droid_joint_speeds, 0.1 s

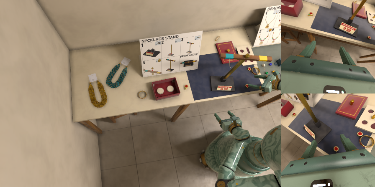R joints 19 55 -51 131 23 -72 -100, 424 -209 940, 74 16 -66, 20 -98 -1, 78. L joints 32 50 -72 130 16 -65 -103, 401 117 931, 69 -37 -62, -48 -88 0, 79. Torso joints 400. Base. Camera 521 698 2109, 26 -21 -94, -64 -77 0

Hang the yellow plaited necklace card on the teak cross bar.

[-0.03, -0.01, -0.05, -0.02, -0.19, 0.16, 0.00, 0.29, 0.00, 0.00, 0.00, -0.01, 0.00, 0.00, 0.00, 0.29, 0.000, 0.000, 0.000, 0.00]
